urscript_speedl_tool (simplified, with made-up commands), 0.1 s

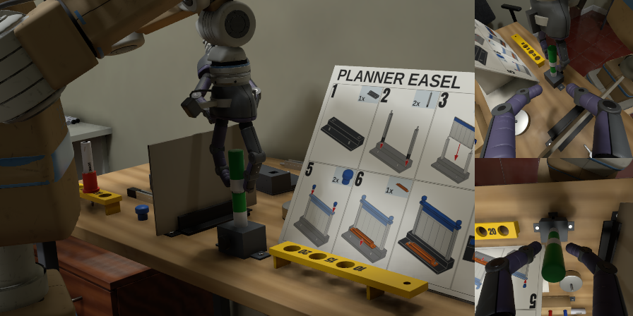R -20 301 1136, 0 100 0, -59 0 81, 35, tips 0 -26 146, 0 25 146. L -30 222 1264, 4 60 -80, -100 0 -5, 34, tips 0 26 146, 0 -25 147. Base. Camera 416, -2 23 97, 100 7 0

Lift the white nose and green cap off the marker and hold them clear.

right: speedl(in_tool([0.002, 0.000, -0.004, -0.02, -0.03, 2.08]), a=5)
right: rq_move(185)
right: set_thumb([0.000, 0.000, 0.000])
right: set_index([0.000, 0.000, 0.000])
left: speedl(in_tool([0.000, 0.000, 0.000, 0.00, 0.00, 0.00]), a=5)
left: rq_move(186)
left: set_thumb([0.000, 0.000, 0.000])
left: set_index([0.000, 0.000, 0.000])
set_base([0.000, 0.000, 0.00])
